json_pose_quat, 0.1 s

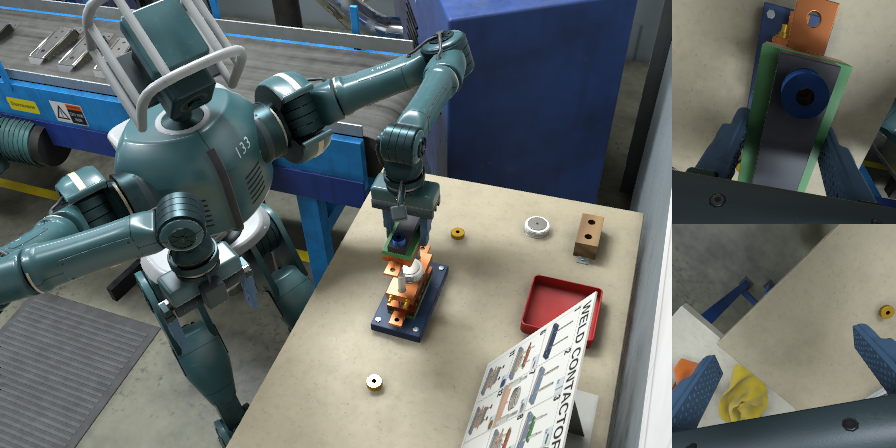R 386 -157 276, 0 0 -100, 0 100 0, 110. L 376 227 188, 0 0 -100, -87 -50 0, 54. Base. Camera 1063 -327 1076, -62 37 -69, 59 80 -11
{"right": {"position": [0.386, -0.157, 0.276], "rotation": [0.001, 0.000, -1.000, 0.000], "gripper": 0.110}, "left": {"position": [0.376, 0.227, 0.188], "rotation": [0.001, -0.866, 0.500, 0.001], "gripper": 0.054}, "base": [0.000, 0.000, 0.000]}

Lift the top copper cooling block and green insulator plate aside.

{"right": {"position": [0.385, -0.158, 0.277], "rotation": [0.000, 0.000, -1.000, 0.000]}, "left": {"position": [0.388, 0.233, 0.198], "rotation": [0.002, -0.866, 0.500, 0.000], "gripper": 0.044}}
